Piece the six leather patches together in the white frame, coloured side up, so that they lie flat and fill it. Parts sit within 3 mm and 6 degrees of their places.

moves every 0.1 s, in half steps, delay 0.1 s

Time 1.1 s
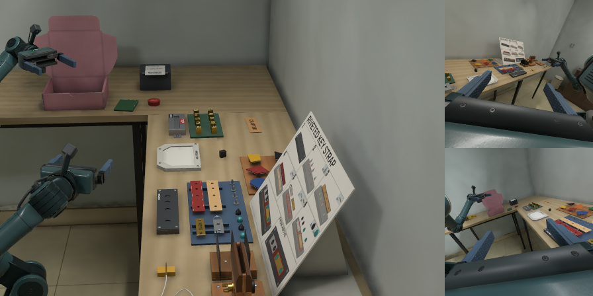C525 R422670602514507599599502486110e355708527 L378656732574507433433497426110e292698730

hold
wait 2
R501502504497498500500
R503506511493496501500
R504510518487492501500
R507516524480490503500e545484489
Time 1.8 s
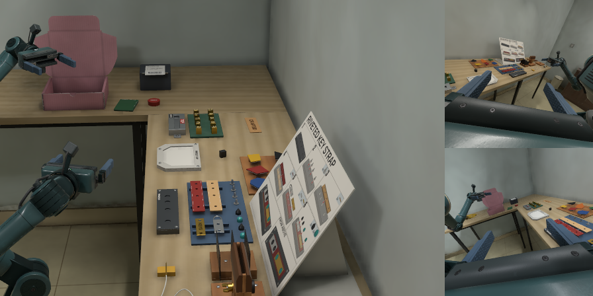C525 R422670603513509599599502487110e356707527 L378657732574507433433497426110e292698730

R510520527473490501500e557478486
R511526526466490502500e562468481
R517534520459492501500
R525540509453496501500
R533544493448502501500
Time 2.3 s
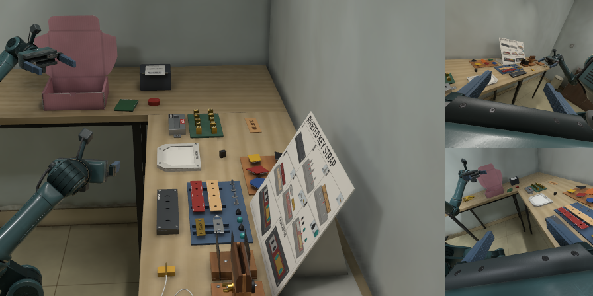C525 R425677609504535594600501495110e371700522 L378657732574507433433497426110e292698730

R541544476443508499500e564426468
R550542457442514498500e556416465
R557538436441522497500e544412465
R563530416442530495500e531414466
R565518400446534494500e519416468
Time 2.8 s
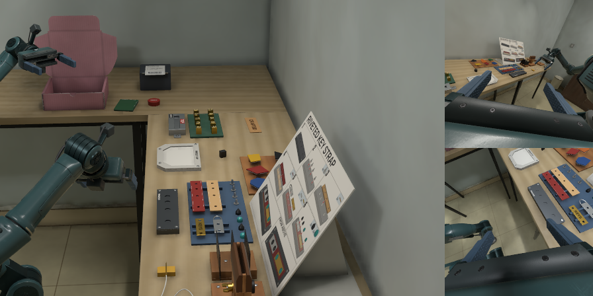C525 R437688601512575564599496486110e387681515 L378657732574507433433496426110e292698730

R561508387449538491500e507422470
R555498382455540491500e497428472
R546490382460540491500e492434474
R538484387466540491500e486446477
R528484400472536491500e485456481
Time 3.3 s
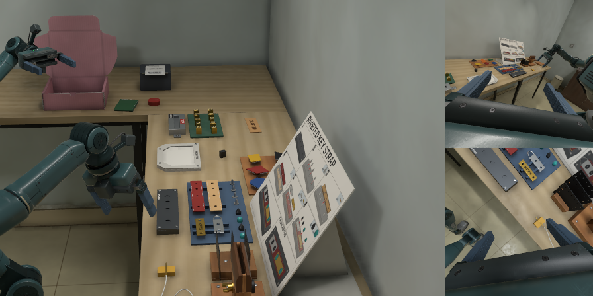C525 R452689572532593519588478459110e388661507 L378657732574507433433496426110e292698730

R519484417477528494500e485468484
R512486435483522494500e486478489
R506490458490514496500e490484493
R503496480496506499500
hold
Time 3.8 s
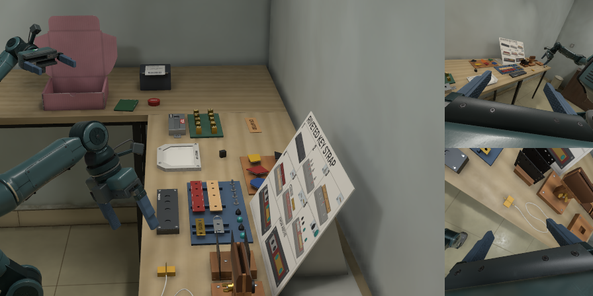C525 R457686552540592493574464444110e384652503 L378657732574507433433496426110e292698729

hold
hold
hold
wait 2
B504500506
B512499518
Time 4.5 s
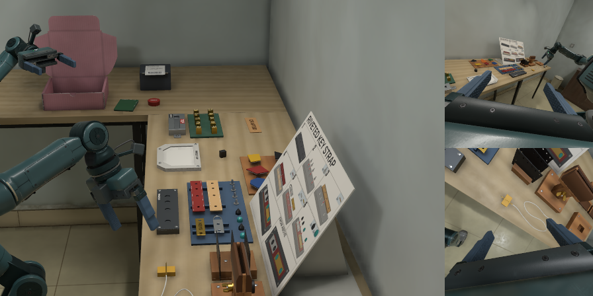C525 R458685552540592494575464444110e385652503 L377656732574507433433497426110e292698729

B522498531
B531498543
B539498554
B545499563
B550499570
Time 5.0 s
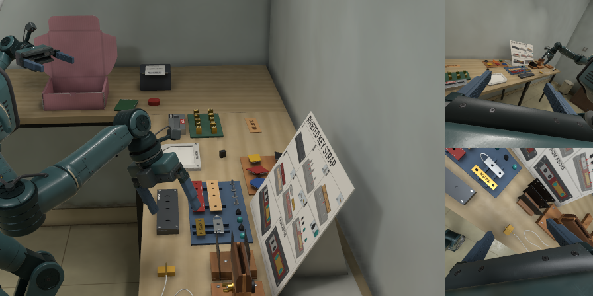C525 R480685575540592499582464455110e410652514 L376657742583507444444497417110e291698727

R500500500 B553499575
B555499579
B557499581
B556499579
B553499575
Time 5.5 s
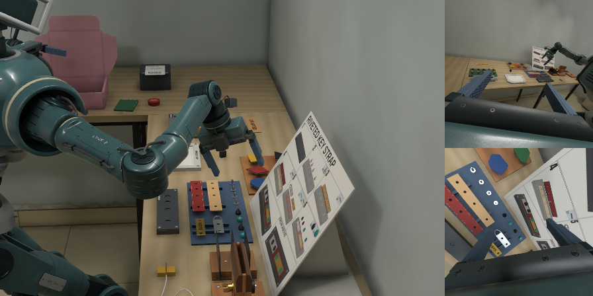C525 R515685628539592510591464480110e464652549 L368657760595507469469496405110e291698723

B549499570
B544499562
B537498552
B529498542
B520499530
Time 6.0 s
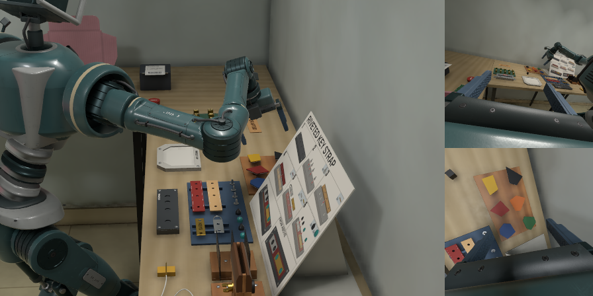C525 R532686678535592518593464501110e501652592 L359657773599507492492496400110e292698719

B511500517
hold
hold
hold
hold
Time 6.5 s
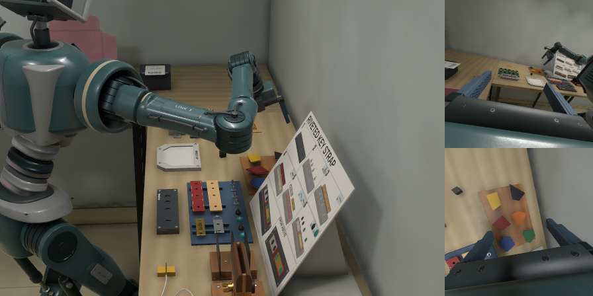C525 R533685687535592520593464505110e508652603 L356657775600507496496497400110e292698718

hold
R511508492497498503460
R523520480494496506460
R537534469491494508460
R547544457487492510460
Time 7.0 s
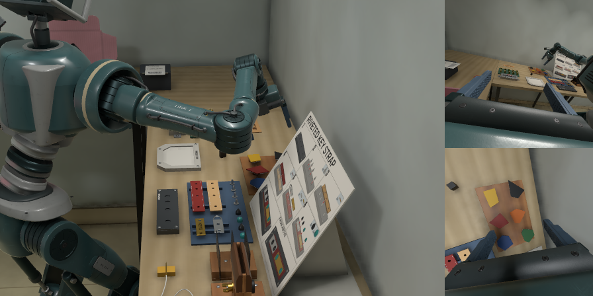C525 R536688685532593518594466508095e508652602 L356657775600507496496497400110e292698718

R556554445483490517500
R560560438480488522500
R554562444480488531500
R537558458481488535500
R519550476487492530500
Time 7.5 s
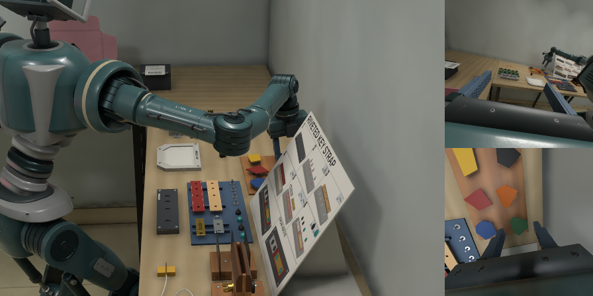C525 R551704670507600503597492522060e508655604 L356657775600507496496497400110e292698718

R506538489493496515500
R500522497
R500508500
R500500500500500500500
hold
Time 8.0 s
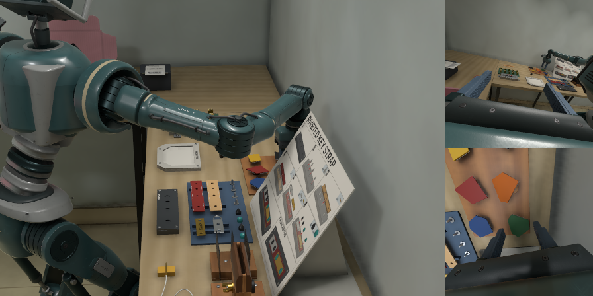C525 R552710669500600500597500524060e509657607 L356657775600507496496496400110e292698718

R500502500
R501514499
R501528499
R500532500
R500528500
R500522500
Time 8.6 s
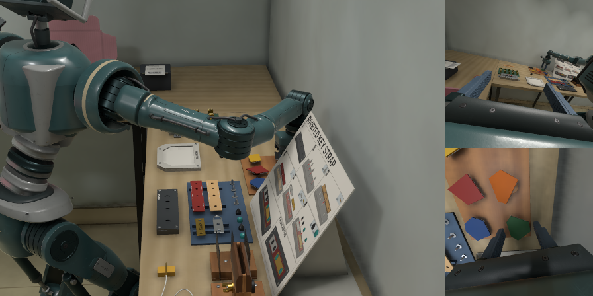C525 R552715669500600500597500524060e509659607 L356657775600507496496496400110e292698718

R500516500
hold
hold
hold
R500500500500500500485
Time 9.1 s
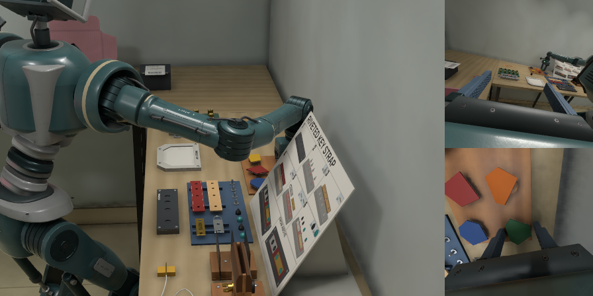C525 R552718669500600500597500524060e509659607 L356657775600507496496497400110e292698718

hold
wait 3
R500500500500500500495
R500496500
R500488500
R500474500
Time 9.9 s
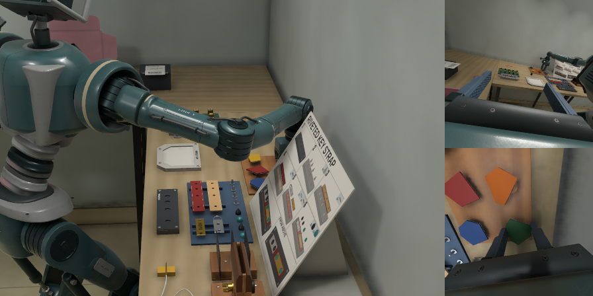C525 R552717669500600500597500524048e509659607 L356657775600507496496497400110e292698718

R500460500
R500462500
R500480500
hold
R500500500
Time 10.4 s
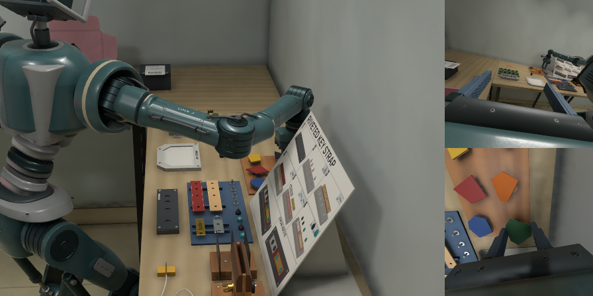C525 R552710669500600500597500524048e509657607 L356657775600507496496497400110e292698718

hold
R496492501
R490480504500502500500
R474468508501506496500
R456464515503510492500
R436462523507516482500
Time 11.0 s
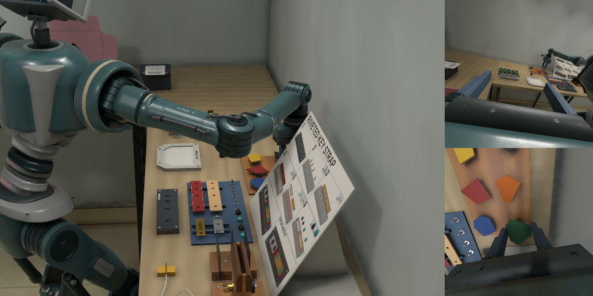C525 R549706670501600501598499522048e509656606 L356657775600507496496496400110e292698718

R420462536514520472500
R406464547522524468500
R399472557527526471500
R395480564530528479500
R393486568528528495500
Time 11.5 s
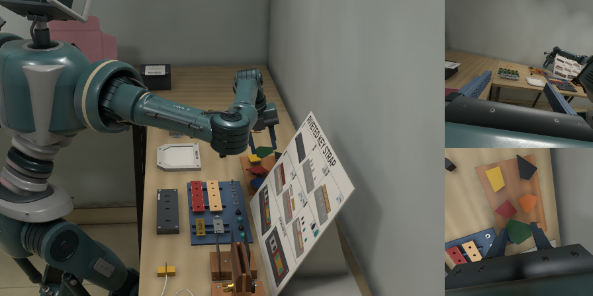C525 R528697679526596513597474502048e506651598 L356657775600507496496497400110e292698718

R392494572525528509500
R395500575521528516500e520552581
R396504577517528520500e517556598
R393510580512530524500e512560612
R396516577503530528500
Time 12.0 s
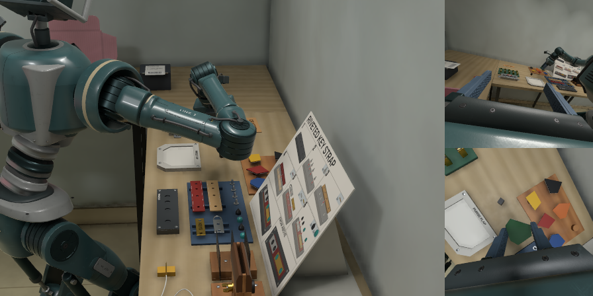C525 R500696698525593526594482472048e510662615 L356657775600507496496497400110e292698718

R393522574488528534500e494536640
R395528570477526534500e491502640
R402534565471524528500e487480633
R415538556473522521500e483474612
R436542543480518511500e477494582
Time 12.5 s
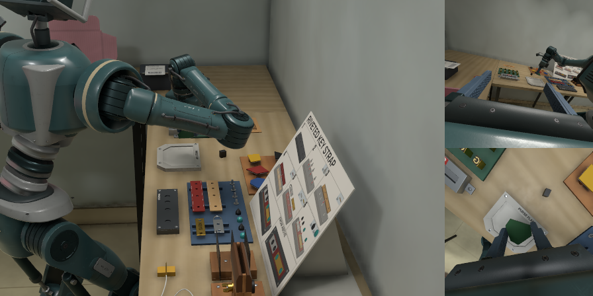C525 R471703718504600508586501449048e508667655 L356657775600507496496496400110e292698718

R457544531489514506500e477512551
R476542515494508503500
R490528507
R497512503501502501500
hold
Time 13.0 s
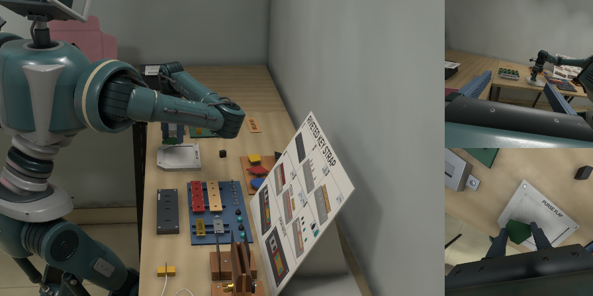C525 R463712724500600499581500441048e504669662 L356657775600507496496497400110e292698718

R501500499
hold
R504506499
R507518499
R507526496
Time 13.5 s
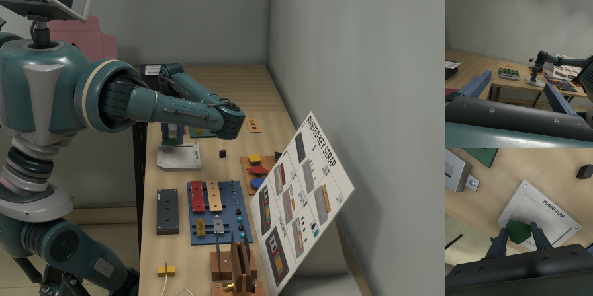C525 R463713724500600500581500441048e504670662 L356657775600507496496496400110e292698718

R506526497
R503520497
R500514500
R500510500
R499506501
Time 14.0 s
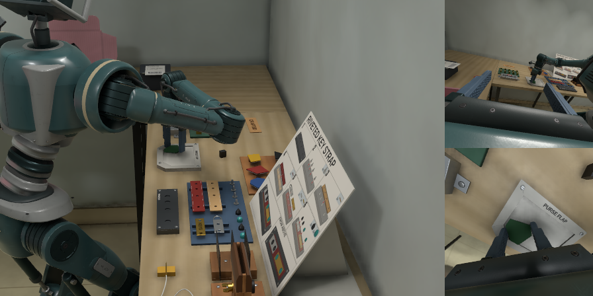C525 R464719723500600500581500441048e504672660 L356657775600507496496496400110e292698718

R499502501
R497500503
R494500503
hold
hold
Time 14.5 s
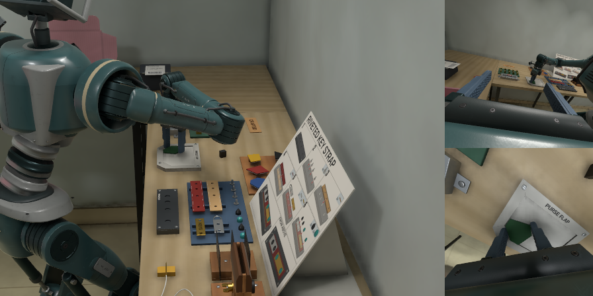C525 R464719723500600500581500441048e503672660 L356657775600507496496496400110e292698718

hold
hold
R500502500500500500510
R500502500500500500508
hold
hold
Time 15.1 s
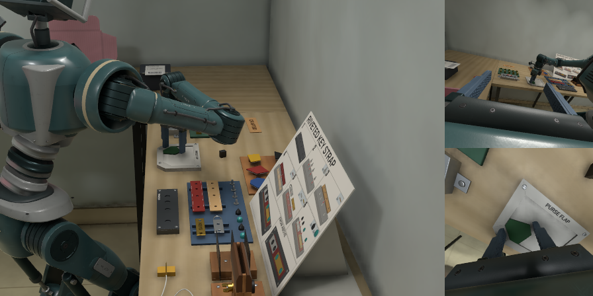C525 R464719723500600500581501441056e504672660 L356657775600507496496497400110e292698718

R500500500499500499500
R501492499
R506484494497500497500
R517482483499500496500
R527490471499500496500
R526502472
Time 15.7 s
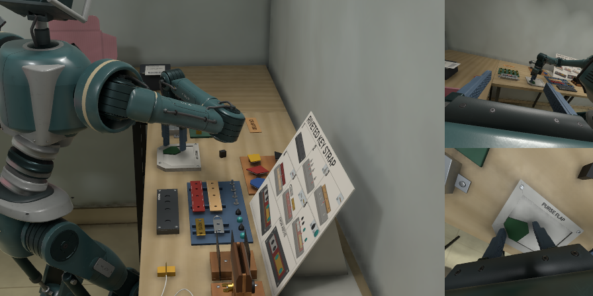C525 R465717722502600499581498441056e504671660 L356657775600507496496496400110e292698718

R516512482
R506514492
R503512497
hold
hold
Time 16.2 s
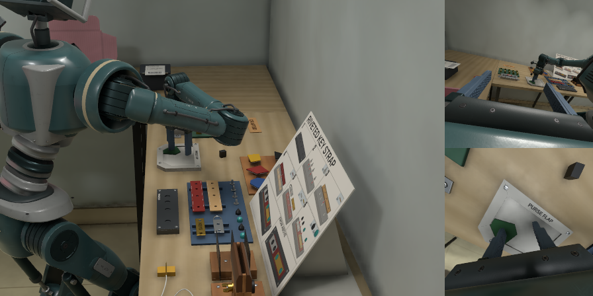C525 R469719718502600499581497441056e506671654 L356657775600507496496497400110e292698718

R500502500
hold
R500500500
R500492500
R500480500499500499508
R503466500500500500500
R511456497
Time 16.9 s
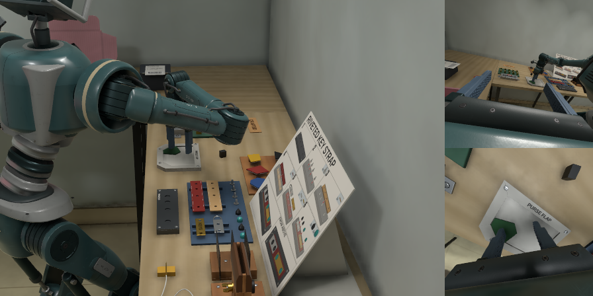C525 R469716718503600498581497441063e506670655 L356657775600507496496496400110e292698718

R531446492509500497500
R552438488517500492500
R579442478528500486500
R605452470534500481500
R618466460527502479500
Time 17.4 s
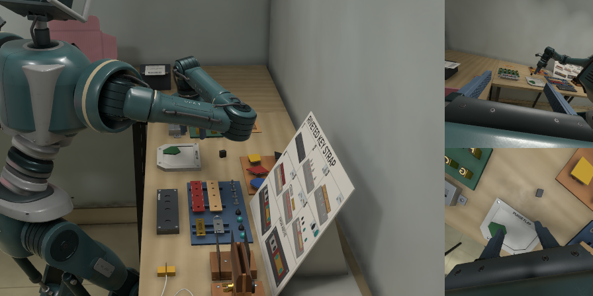C525 R482702714510599514580500441064e511663645 L356657775600507496496496400110e292698718

R621478455516502479500
R621490449504502482500
R619498445496502490500
R618504443487502498500
R614510445482502510500
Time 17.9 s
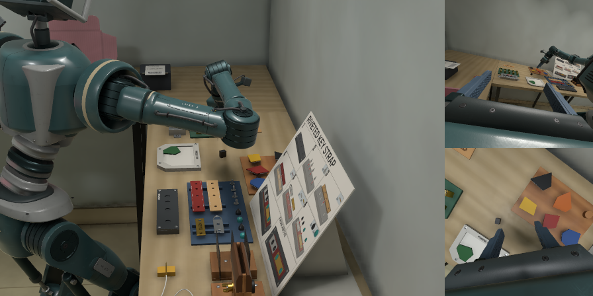C525 R514698702523595521579494439064e512656618 L356657775600507496496497400110e292698718

R608516447476500521500
R601522454476500529500
R582530464480500528500
R562540475486500522500
R537540486491500511500
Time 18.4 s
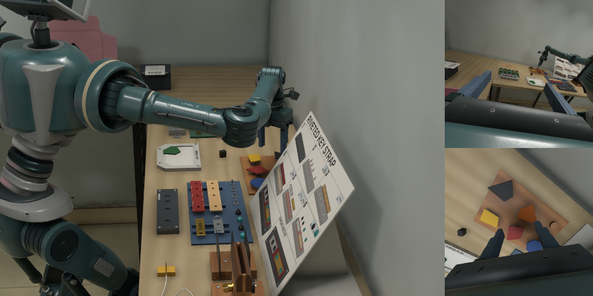C525 R540705690501600501580500440064e512656619 L356657775600507496496497400110e292698718

R517536495
R507522499
hold
hold
hold
R497500500504506496500
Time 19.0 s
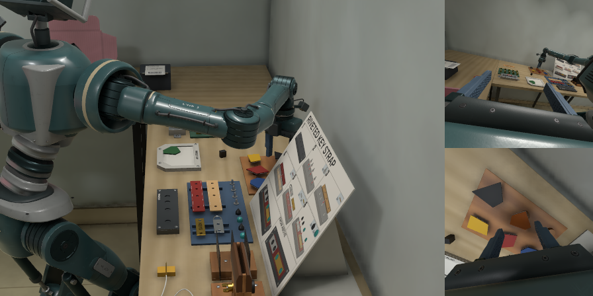C525 R543710689500600500580500440064e512657620 L356657775600507496496496400110e292698718

R497502500506514492500
R497504497509524486500
R496506496512530480500
R496504493514538475500
R496504493517542472500
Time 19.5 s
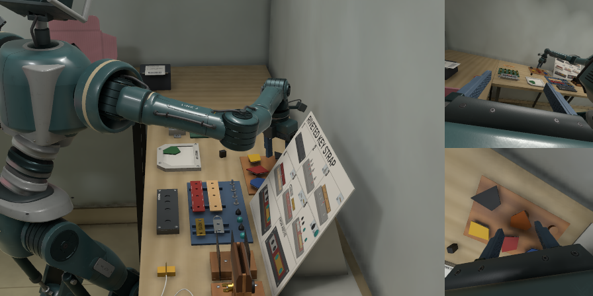C525 R542711688513599506567496426064e511656613 L356657775600507496496496400110e292698718

R497504494517540475500
R497504494514532478500
R497504494510526482500
R497502497507518487500
R499502499503510494500
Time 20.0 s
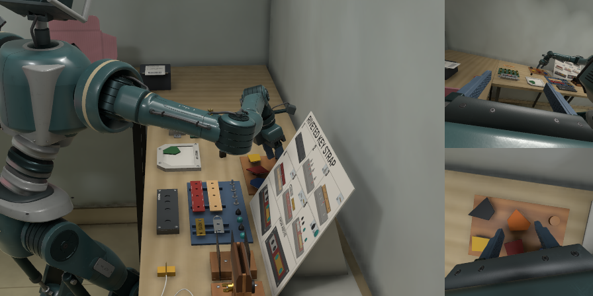C525 R541711687535593512541496409064e509655606 L356657775600507496496497400110e292698718

R500500500501504499500
R500500500
hold
hold
hold
R506514500e503494506
